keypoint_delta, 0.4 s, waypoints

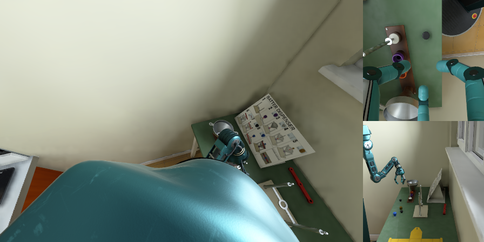R 254 673 168, 0 100 0, -94 0 34, 50, tips 0 -34 153, 29 17 152, -29 17 152. Base. Camera 875, 0 85 53, 100 0 0

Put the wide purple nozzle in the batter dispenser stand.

R559534551495500481507500521t500500499i500500500m500500500 B500500500
